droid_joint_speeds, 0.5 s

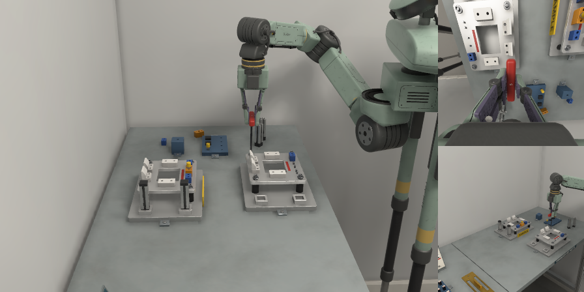R joints 64 119 -62 112 -53 102 145, 594 23 172, 0 0 -100, 100 7 0, 14. Torso joints 568. Base. Camera 527 1350 669, 11 -91 -40, -99 -12 -1

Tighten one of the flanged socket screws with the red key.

[-0.20, -0.28, 0.16, -0.02, -0.17, 0.30, -1.19, 1.00, 0.002, 0.000, 0.000, 0.000]
